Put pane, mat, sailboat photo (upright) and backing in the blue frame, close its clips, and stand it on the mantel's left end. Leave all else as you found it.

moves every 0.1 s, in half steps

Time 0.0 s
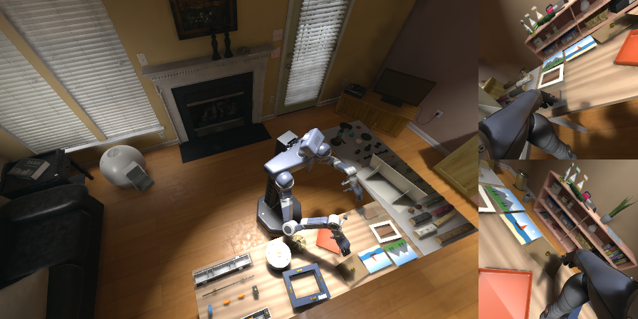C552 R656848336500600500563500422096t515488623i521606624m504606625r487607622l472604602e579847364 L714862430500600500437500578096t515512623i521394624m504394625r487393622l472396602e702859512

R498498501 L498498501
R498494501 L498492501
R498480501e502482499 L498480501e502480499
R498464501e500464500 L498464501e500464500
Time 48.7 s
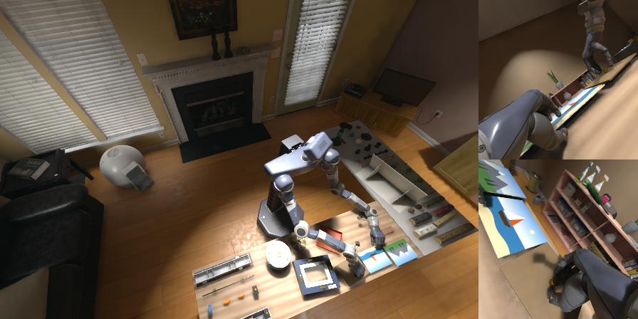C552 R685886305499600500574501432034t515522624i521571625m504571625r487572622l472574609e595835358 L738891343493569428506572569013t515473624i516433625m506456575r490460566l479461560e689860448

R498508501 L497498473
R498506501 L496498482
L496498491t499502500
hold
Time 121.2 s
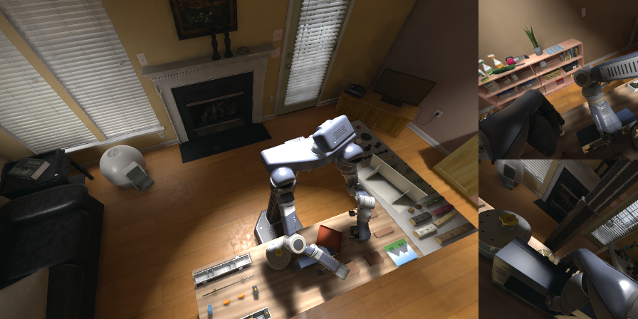C552 R614849317500600500468500595054t515513624i521582626m504583625r488579622l473578609e563766319 L649791329468594490469500595000t521456580i517453624m506457574r490460566l478462560e684795413

Rt502524496i500487498m500493499l500501500
Rt503538489i500478496m500489498r500495499
Rt504540486i499477495m500488497r500494499l500499500
R499494503t504541486i498476495m501485497r500493499l500497500 L499496503
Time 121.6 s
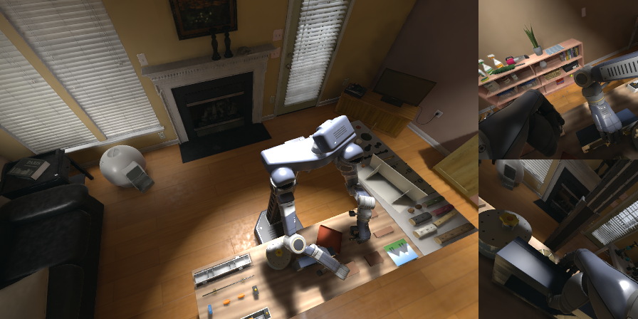C552 R614849317500600500468500595048t515517624i522579625m503582625r487579622l472579609e563766319 L649791329468594490469500595000t521456580i517453624m506457574r490460566l478462560e684795413

R497482503l500496500 L505486506497504497500
R497462503r501493499 L516470510493510494500
R498436501m501485497r501493499l500497500 L528448518489518490500
R499416503500502500500 L539430524485524487500
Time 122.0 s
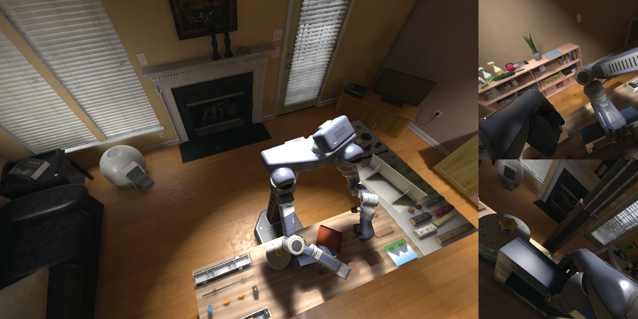C552 R613842317500600500468500595048t517517625i521579625m503581625r487577622l472576609e560764317 L653785331471595487476506597000t521456580i517453624m506457574r490460566l478462560e688793414

R499412503500508500500e478466479 L545422526483524486500
R498422501501514502500t500542485l501500500e475466483 L544420524482526484500
R499434498500522500500e475478487 L544422524482526484500
R498442496502530499500e470486492 L544422524483526486500
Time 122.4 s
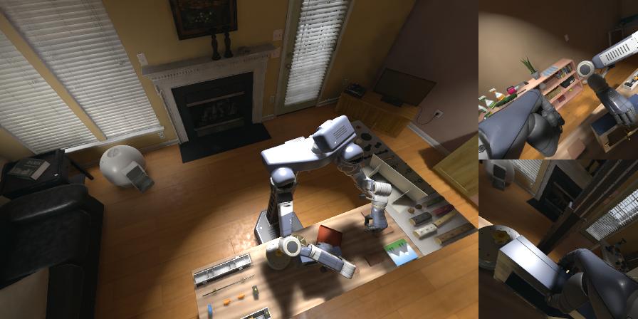C552 R614826316500600500478500598048t518517625i521579625m503581625r487576622l472576609e553758314 L664768335479596479497521598000t521456580i517453624m506457574r490460566l478462560e698785415

R498448495502536499500e469490494 L544422524483526486500
R498450496500538500500t499541485l500498500e465490496 L544422524483526486500
R497450497500536500500e466490498 L544422524483526486500
R498450496500536500500e467492500 L541426523484524485500
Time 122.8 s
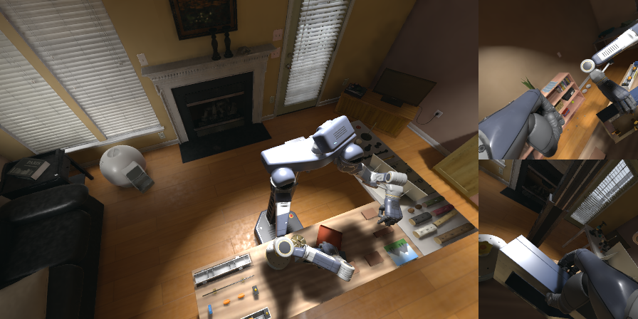C552 R614815315500600500506500600048t517517625i521579625m503581625r487577622l472575609e545756313 L674751340485594470519533593000t521456580i517453624m506457574r490460566l478462560e707775418

R498450495500538500500e465492500 L532442518486518489500
R498450495502538499500t498541485m502486497r501493499l501500500e465490500 L521460512490512493500
R498450495502536499500e465486500 L508480507497506497500
R498450496499536498500e468488501 L500494504499502498500
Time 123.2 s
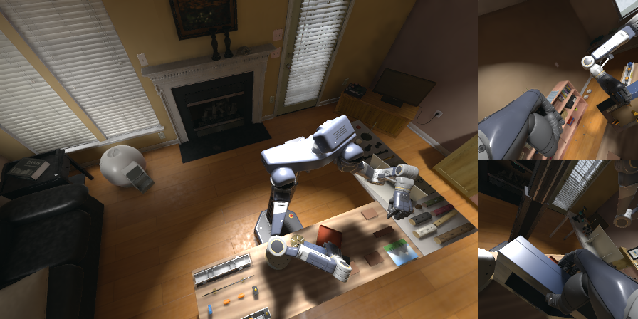C552 R614805313500600500533500594048t516517624i521579625m503581625r487577622l473576609e537754313 L680741342487593465530538588000t521456580i517453624m506457574r490460566l478462560e710770418

R497450497500538500500l500498500e464486503
R498450496500538500500e469486503
R498450495500538500500e469484503
R498450495500536500500e473486503
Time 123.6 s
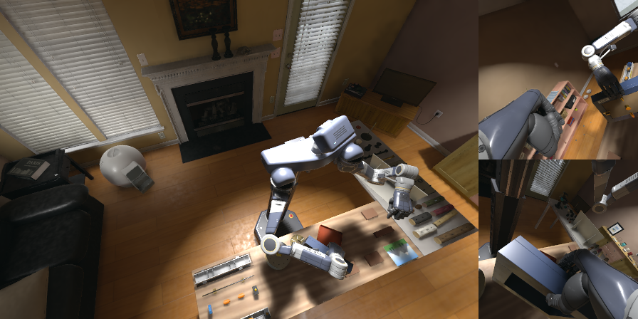C552 R614795312500600500559500581048t516517624i521578625m504581625r487577622l472576609e530751314 L680741342488593465530538588000t521456580i517453624m506457574r490460566l478462560e710770418

R499450494499536498500e473484503
R499450494499538498500e473480503
R498448495502538499500e476482504
R498454495502534499500e479478503
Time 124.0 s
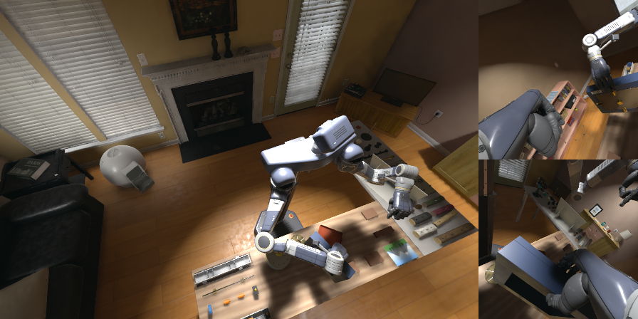C552 R614785310500600500579500561048t516517624i521578625m504581625r487577622l472576609e523747315 L680741342488593465530537588000t521456580i517453624m506457574r490460566l478462560e710770418

R498472496500520500500e489486500
R498488501e497494499
hold
hold
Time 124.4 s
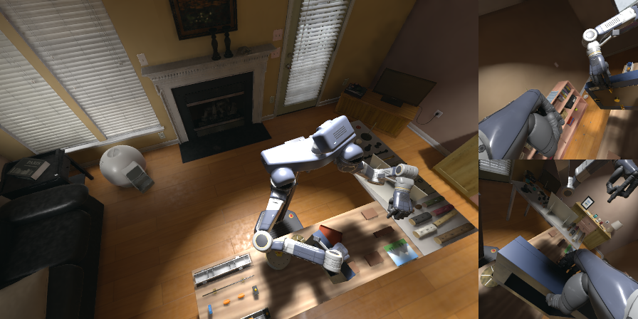C552 R614782309500600500584500554048t516517624i521578625m504581625r487577622l472576609e521745315 L680741342488593465530537588000t521456580i517453624m506457574r490460566l478462560e711770418

hold
hold
R497496503 L495498504
hold
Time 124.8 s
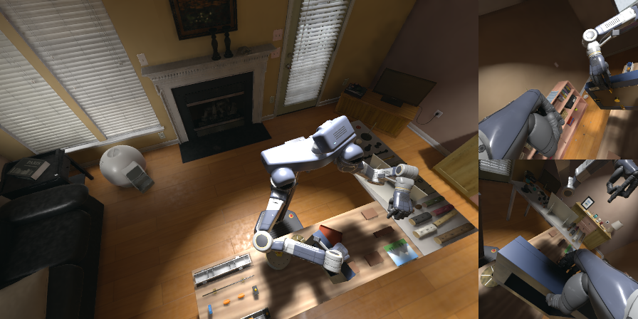C552 R614782309500600500584500554048t516517624i521578625m504581625r487577622l472576609e522745315 L680741342488593465530537588000t521456580i517453624m506457574r490460566l478462560e711770418

R497496503t498542485l500498500
hold
hold
R499476498499516498500
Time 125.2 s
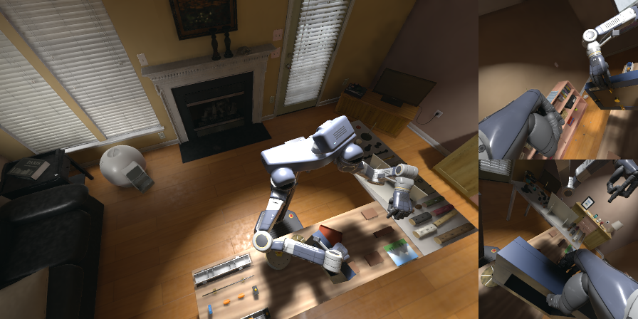C552 R613782309500600500584500554048t514516624i521578625m504581625r487577622l472577609e521745315 L680741342488593465530537588000t521456580i517453624m506457574r490460566l478462560e711770418

R499456494499532498500
R497448493500536500500
R497448493500536500500
R499448492499538498500e484464503
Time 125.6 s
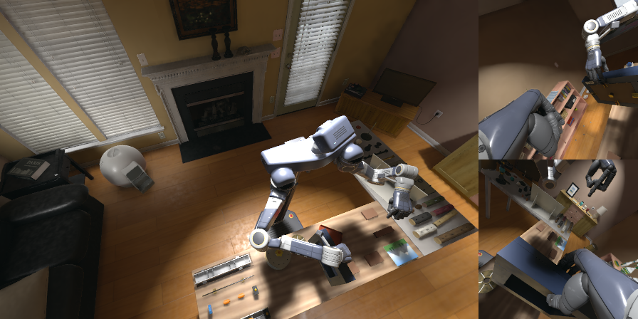C552 R613773307500600500595500531048t514516624i521578625m504581625r487577622l472577609e517740316 L680741342488593465530537588000t521456580i517453624m506457574r490460566l478462560e711770418

R499450492499538498500e482458504
R499450492500538500500
R500450489500538500500
R500448489500536500500t501542485r501492498l500497500
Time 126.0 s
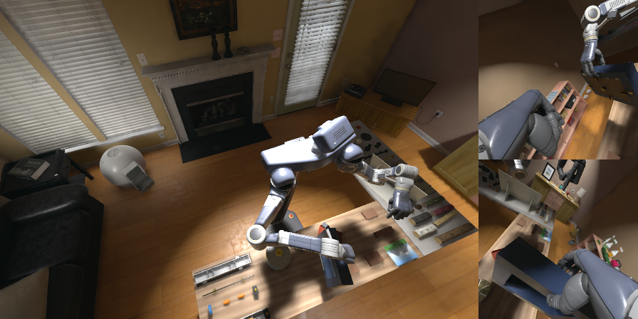C552 R614763304500600500600500502048t514516624i521578625m504581625r487577622l472577609e514731317 L680741342488593465530537588000t521456580i517453624m506457574r490460566l478462560e711770418

R500448489500536500500
R498448490499538498500e494454505
R498450490499538498500e496450506
R498450490500536500500e502448505
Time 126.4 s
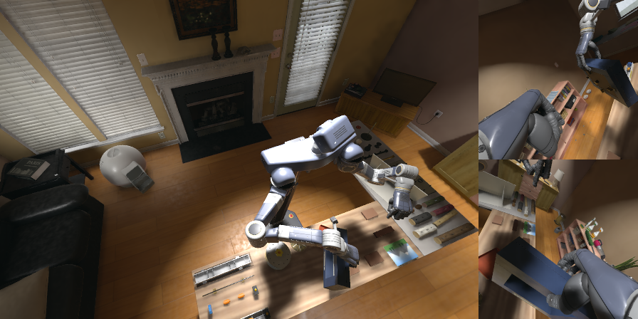C552 R614752301501600500597499474048t514516624i521578625m504581625r488577622l472577609e513721318 L680741342488593465530537588000t521456580i517453624m506457574r490460566l478462560e710770418

R499450487500536500500e509466500
R501450487500538500500e520488491
R501450487500538500500e526498486
R499450487500538500500e533496485
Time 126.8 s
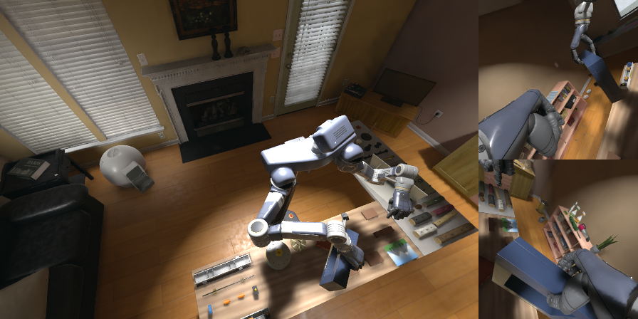C552 R614742298500600500586500448048t514516624i521578625m504581625r488577622l472577609e517717317 L680741342488593465530537588000t521456580i517453624m506457574r490460566l478462560e710770418

R499448487500538500500e532488488
R499448487498536501500e536484488
R500448489498536501500e542490485 L498498505
R498450490500536500500e543488487
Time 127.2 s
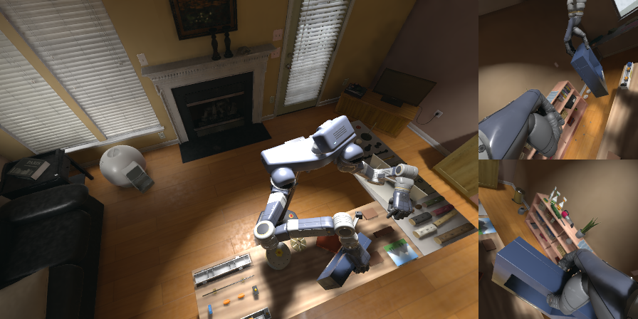C552 R614732295500600500568500426048t514516624i521578625m504581625r488577622l472577609e524714314 L680741342488593465530537588000t521456580i517453624m506457574r490460566l478462560e710770418

R499450487500538500500e540482491
R499450487498538501500e543476494
R499452487498536501500e545482493
R499458492499528498500e539490493
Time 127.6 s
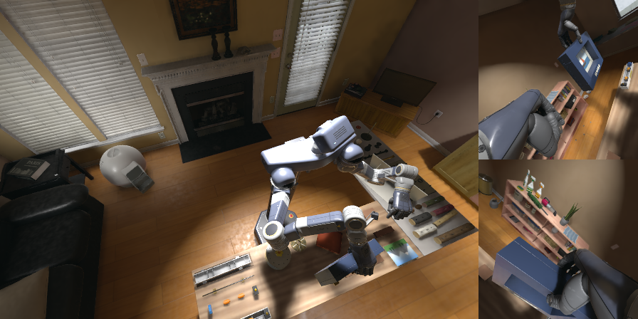C552 R614722291500600500544500410048t514516624i521578625m504581625r488577622l472577609e534710312 L680741342488593465530537588000t521456580i517453624m506457574r490460566l478462560e710770418

R498470496500520500500e529494496
R496482500e515492500
R496492502498502501500
hold
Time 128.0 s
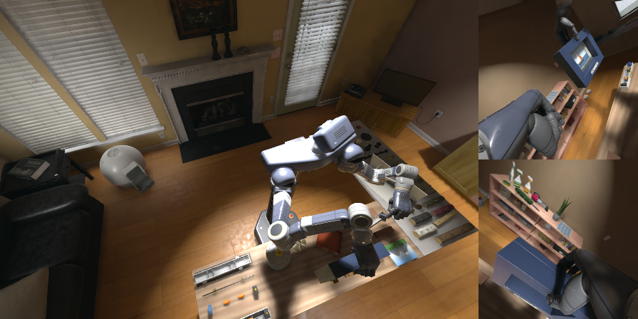C552 R614719290500600500536500407048t514516624i521578625m504581625r488577622l472577609e537709312 L680742342488593465530537588000t521456580i517453624m506457574r490460566l478462560e710770418

Rt502542485r501493498l499498500
hold
Re515516493
Re527532488
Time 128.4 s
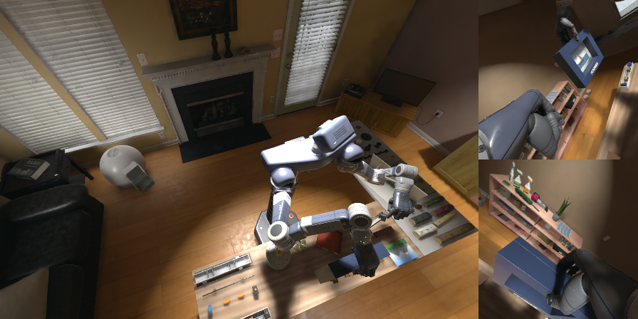C552 R614719290500600500536500407048t515516624i521578625m504581625r488577621l471576609e538710312 L680741342488593465530537588000t521456580i517453624m506457574r490460566l478462560e710770418

Re524530489
hold
hold
hold
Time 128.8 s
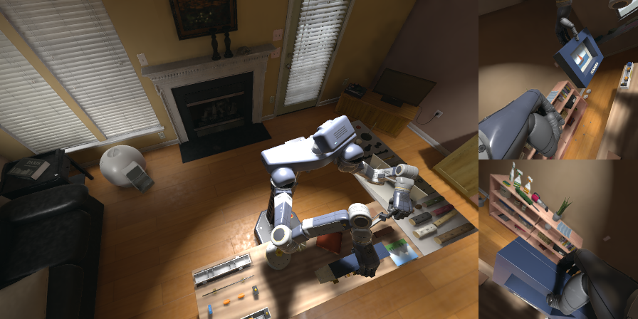C552 R614719290500600500536500407048t515516624i521578625m504581625r488577621l471576609e541714310 L680742342488593465530537588000t521456580i517453624m506457574r490460566l478462560e710770418

hold
B499499495
B496497488
B493494479
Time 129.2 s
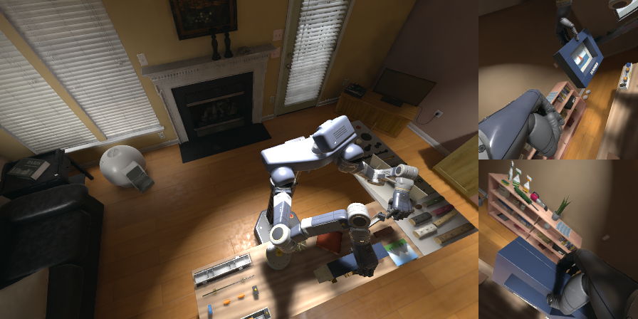C552 R612719290500600500535500406048t515516624i521578625m504581625r488577621l471576609e539714311 L678742341487593465532538587000t521456580i517453624m506457574r490460566l478462560e710770417

Rl501499500 B490491470
B488489461
B485488454
Rl500497500 B483486447
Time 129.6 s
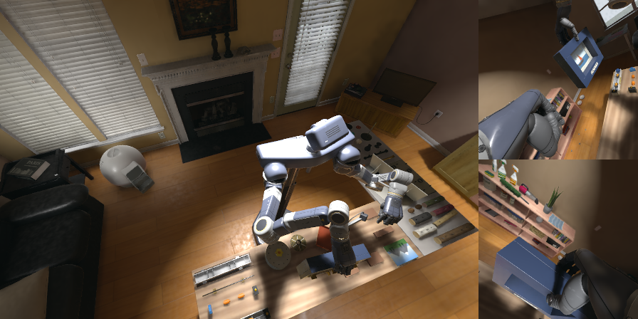C552 R590719292500600500524500403048t515516624i521578625m504581625r488577621l472577609e520714321 L662741335483593466541537583000t521456580i517453624m506457574r490460566l478462560e702770407

B481485441
B479483435
B477482430
B476481426
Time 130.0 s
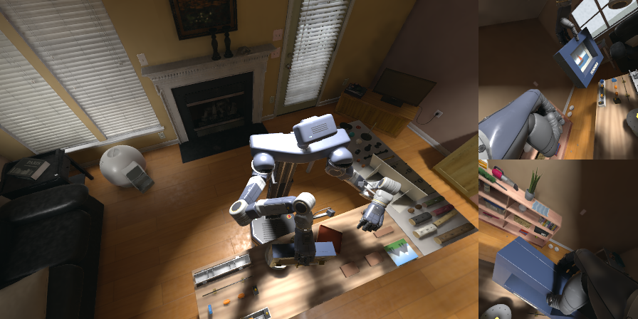C552 R556719301500600500504500400048t515516624i521578625m504581625r488577621l472576609e493714343 L635742329477593471557537573000t521456580i517453624m506457574r490460566l478462560e688770392

B475480423
B474480420
B473479419
B473479418
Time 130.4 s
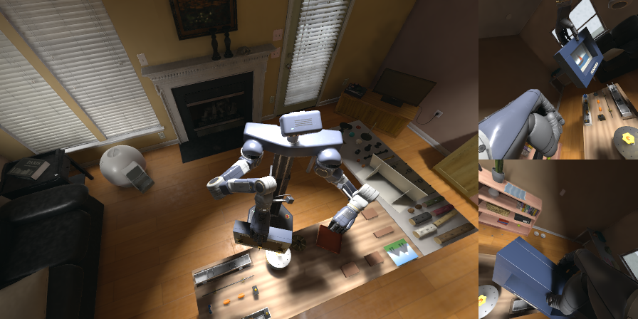C552 R515719321500600500480500402048t515516624i521578625m504581625r488577621l472576609e465714377 L599742330471593477573537558000t521456580i517453624m506457574r490460566l478462560e666770377

B473479419
B474480421
B475481424
B476482427
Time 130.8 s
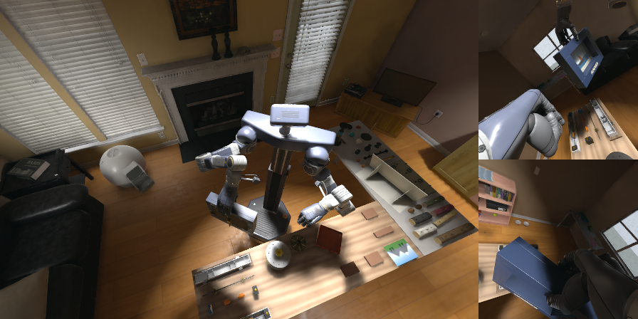C552 R481719351500600499457500410048t515516624i521578625m504581625r488577621l472576609e446714417 L565741339466593484585537538000t521456580i517453624m506457574r490460566l478462560e641770369

B478483431
B480483437
Rl499499500 B482485443
B483487449
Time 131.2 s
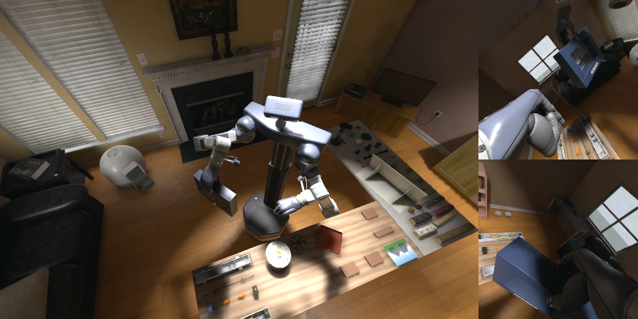C552 R460719380500600499440500420048t515516624i521578625m504581625r488577621l472576609e439714452 L539741352464593491590537521000t521456580i517453624m506457574r490460566l478462560e620770366

B486489456
B489490465
B492492473
B494495481
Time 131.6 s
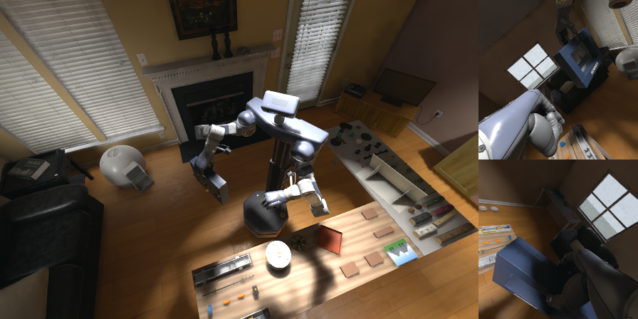C552 R451719398500600499432500427048t515516624i521578625m504581625r488577621l472577609e437714472 L526741362463593495592537511000t521456580i517453624m506457574r490460566l478462560e608770366

B497498490
B499499496
B501497493
B502494484
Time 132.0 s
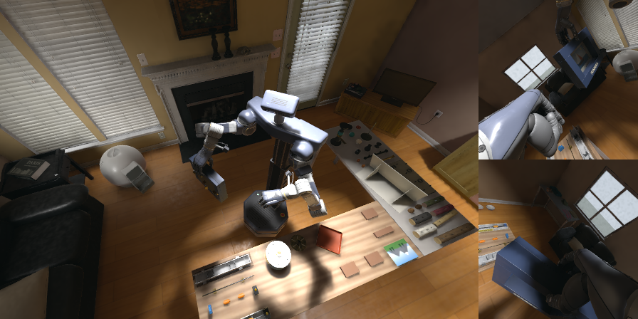C552 R449719401500600500430500429048t515516624i521578625m504581625r488577621l472577609e437714476 L523742363463593497592538508000t521456580i517453624m506457574r490460566l478462560e605770366

B504490475
B504487466
B505483458
Rt502542485r501494499l501498500 B506480451
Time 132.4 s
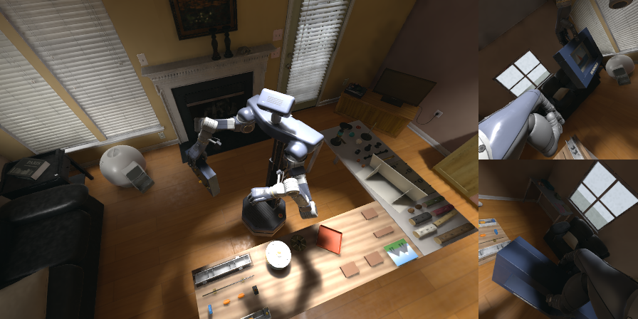C552 R437719415500600500423500436048t515516624i521578625m504581625r488577621l472577609e432714491 L507742370462593501593538499000t521456580i517453624m506457574r490460566l478462560e589770365

B507478445
B507477439
B507474433
B508472428
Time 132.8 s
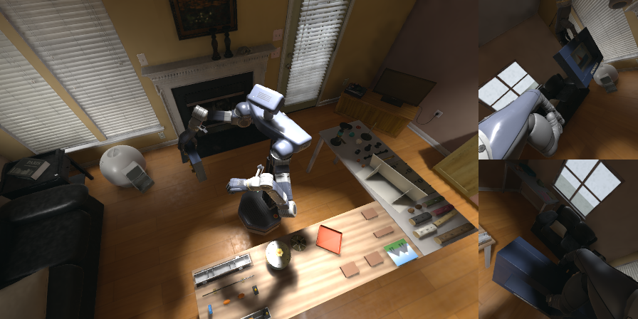C552 R418719444500600500413500451048t515516624i521578625m504581625r488577621l472577609e428714519 L479742386463593507591538482000t521456580i517453624m506457574r490460566l478462560e558770367

B508471424
B508470422
B508469420
B509468419
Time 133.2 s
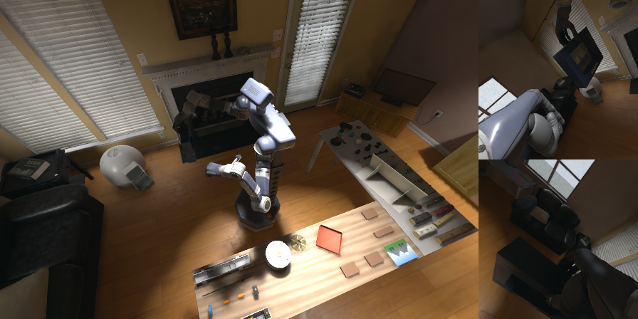C552 R403719486500600500404500473048t515516624i521578625m504581625r488577621l472577609e430714556 L448742415466593516584537461000t521456580i517453624m506457574r490460566l478462560e521770377

B509468419
B509469420
B508470421
B508470424
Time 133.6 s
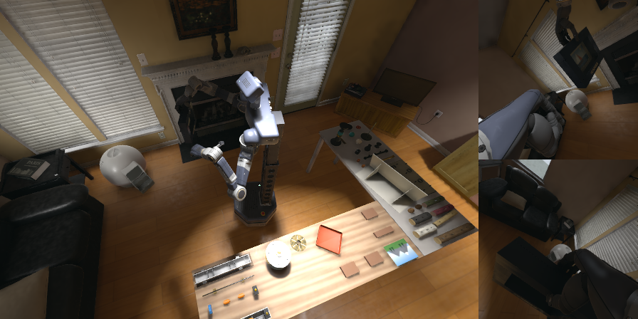C552 R398719531500600500400500498048t515516624i521578625m504581625r488577621l472577609e442714593 L424742452471593524572537442000t521456580i517453624m506457574r490460566l478462560e486770397

B508472428
B508474433
B507476438
B506478444
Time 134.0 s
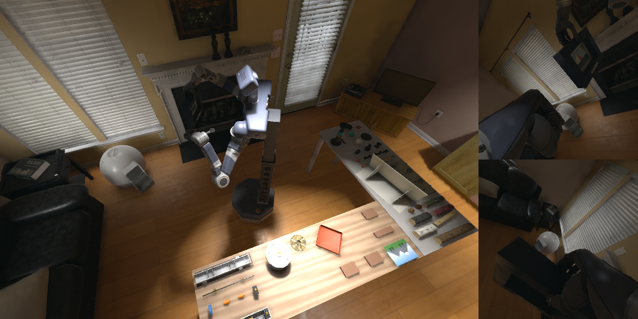C552 R402719570500600500402500519048t515516624i521578625m504581625r488577621l472577609e458714621 L412741487476593529558537428000t521456580i517453624m506457574r490460566l478462560e460770420

B506481451
B505484458
B504487466
B503490474
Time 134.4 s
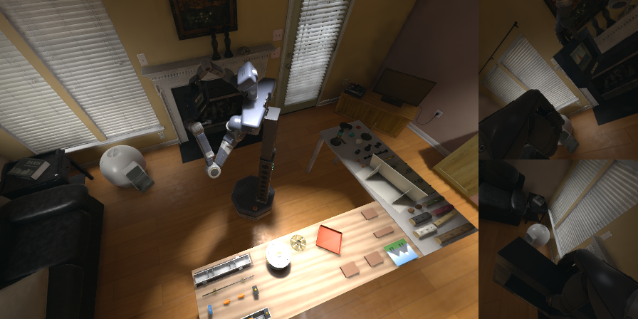C552 R410719594500600500405500531048t515516624i521578625m504581625r488577621l472577609e471714636 L408741510480593532548537421000t521456580i517453624m506457574r490460566l478462560e447770437

B502493483
B501497491
Rm502486496l499498501
hold
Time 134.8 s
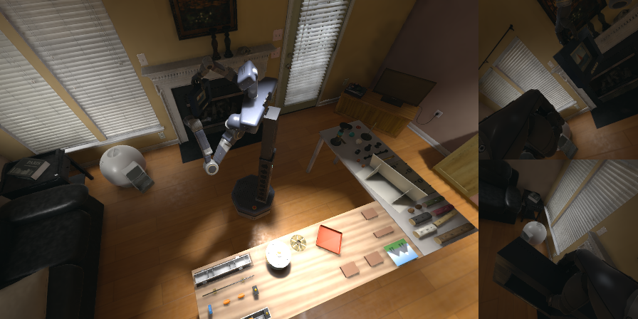C552 R412719599500600500406500535048t515516624i521578625m504581625r488577621l472577609e475714640 L408741516481593532546537419000t521456580i517453624m506457574r490460566l478462560e444770442

hold
hold
hold
hold
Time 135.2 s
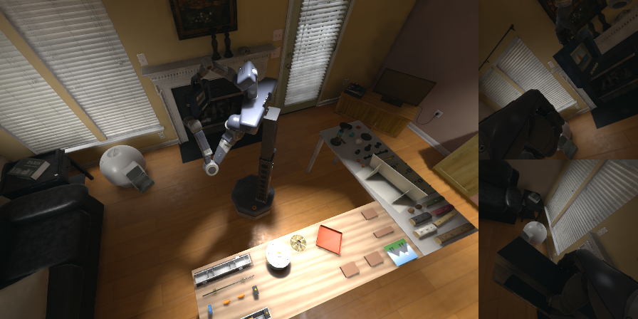C552 R412719598500600500406500534048t515516624i521578625m504581625r488577621l472577610e475714640 L407742514482593533546538419000t521456580i517453624m506457574r490460566l478462560e444770441

hold
hold
hold
hold
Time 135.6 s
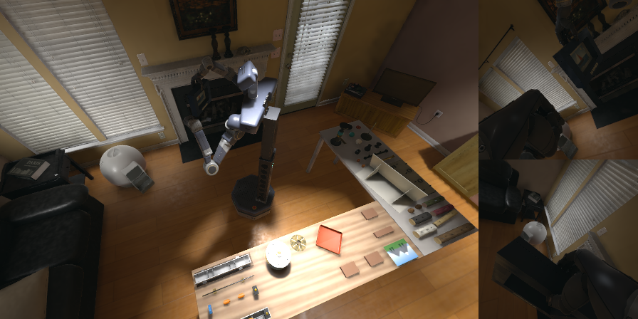C552 R412719599500600500406500535048t515516624i521578625m504581625r488577621l472577610e475714640 L407741515482593533546537419000t521456580i517453624m506457574r490460566l478462560e444770442

B501500500
Rl500499500 B503501498
B506503496
B510505495
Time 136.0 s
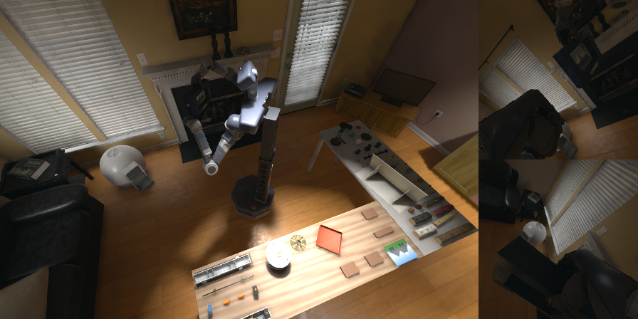C552 R411719599499600500406499535048t515516624i521578625m504581625r488577621l472577610e474714640 L407741515482593533545538419000t521456580i517453624m506457574r490460566l478462560e442770442

B513506493
B516507491
B519509490
B522511488
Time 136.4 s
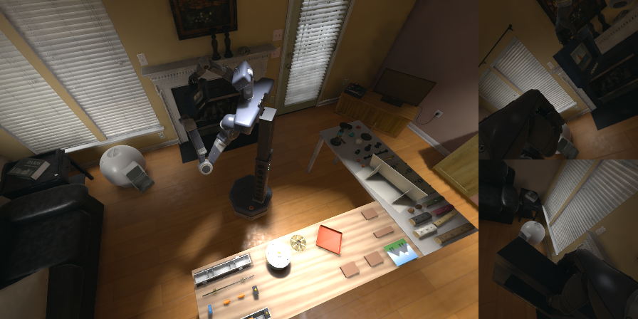C552 R405719602500600500407500537048t515516624i521578625m504581625r488577621l472577610e469714641 L398742518483593533543537418000t521456580i517453624m506457574r490460566l478462560e433770444

B525511486
B528512485
B530514484
B533515482
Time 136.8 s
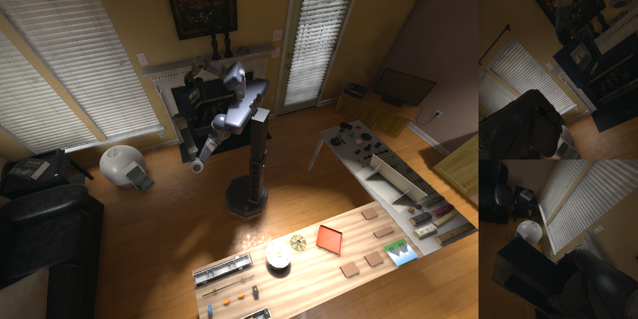C552 R396719606500600500409500542048t515516624i521578625m504581625r488577621l472577610e461714642 L385741523484593534539537416000t521456580i517453624m506457574r490460566l478462560e416770447

B536516480
B538517479
B540518478
B543519476
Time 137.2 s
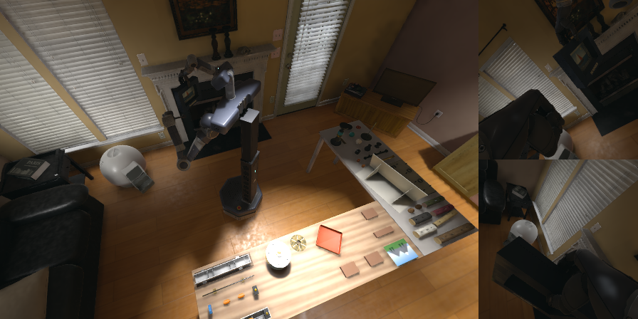C552 R382719613500600500412500547048t515516624i521578625m504581625r488577621l472577610e451714645 L366742531486593535534537414000t521456580i517453624m506457574r490460566l478462560e393770453

B545520475
B547521474
B549522474
B551522472
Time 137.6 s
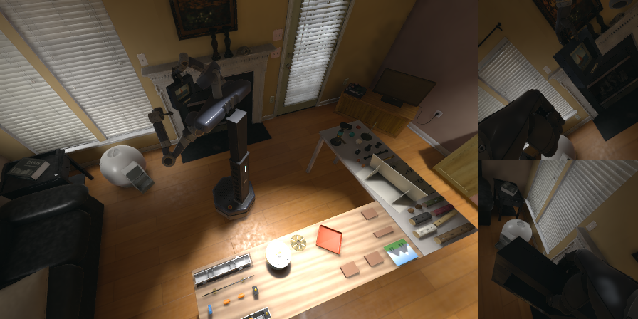C552 R367719623500600500416500554048t515516624i521578625m504581625r488577621l472577610e437714650 L345741542489593536527537411000t521456580i517453624m506457574r490460566l478462560e364770463

B552523471
Ri498477495m502486497l501499500 B554523471
B555524471
B556524470
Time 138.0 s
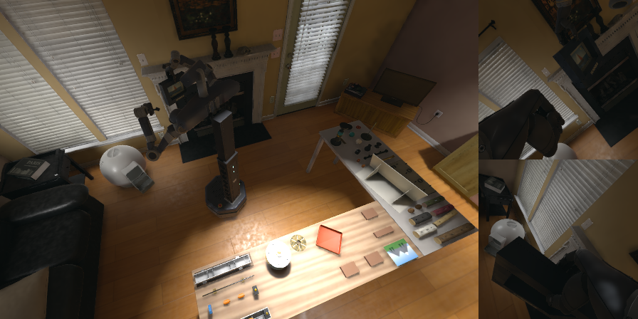C552 R350719636500600500421500561048t515516624i521578625m504581625r488577621l473577609e423714656 L321741557492593537519538409000t521456580i517453624m506457574r490460566l478462560e333770477

B557525468
B558525468
B558526468
B558526468
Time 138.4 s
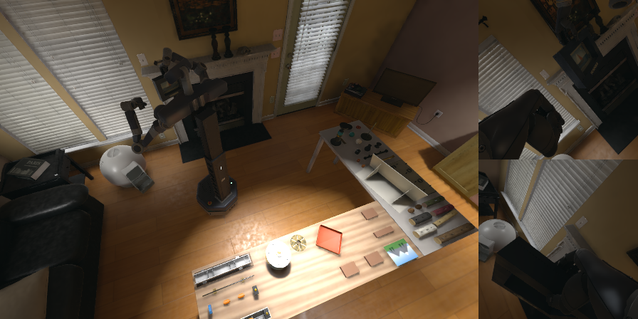C552 R333719651500600500427500569048t515516624i521578625m504581625r488577621l473577609e408714664 L296742576496593537510537408000t521456580i517453624m506457574r490460566l478462560e301770494

B559525468
B559525468
B559526468
B558526468
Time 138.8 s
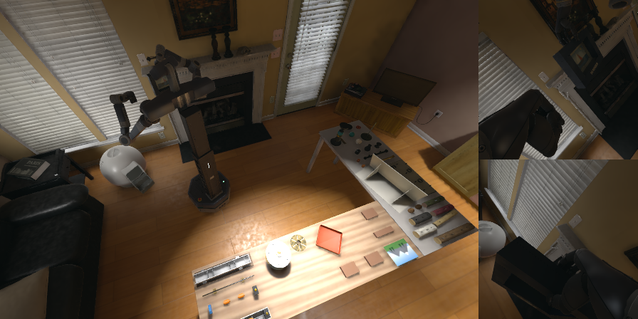C552 R318719669500600500435500576048t515516624i521578625m504581625r488577621l473577609e394714674 L274742597500593537501537407000t521456580i517453624m506457574r490460566l478462560e271770515

B558525469
B557525469
B557525469
B556524470
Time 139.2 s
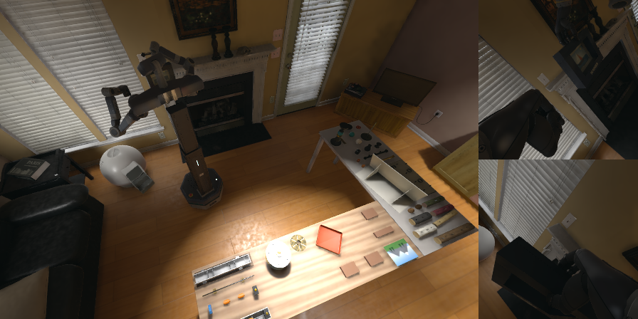C552 R305719687500600500442500582048t515516624i521578625m504581625r488577621l473577609e380714685 L254742620503593537492537408000t521456580i517453624m506457574r490460566l478462560e243770539

B554523471
B552523471
B551523471
B550522473
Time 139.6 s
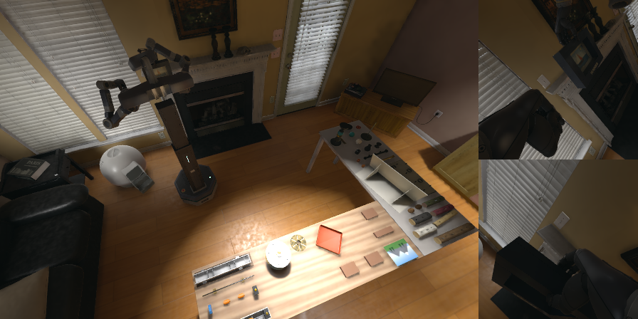C552 R294719705500600500450500586048t515516624i521578625m504581625r488577621l473577609e369714696 L238742643507593537484537409000t521456580i517453624m506457574r490460566l478462560e220770563

Rt503542485l499499500 B548521474
B546520475
B544520476
B542519477
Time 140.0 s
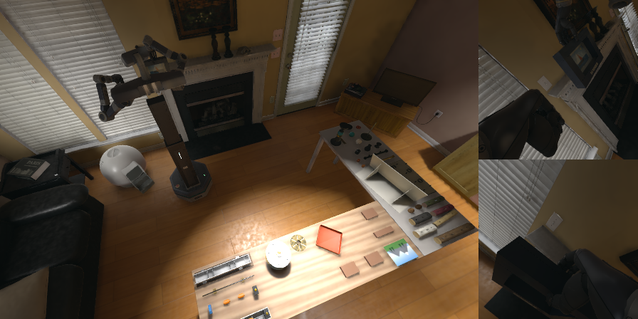C552 R286719721500600500456500590048t516517624i521578625m504581625r488577621l472577609e361714707 L225742664509593536477537410000t521456580i517453624m506457574r490460566l478462560e201770586

B540517478
B537516480
B534516481
B531515482
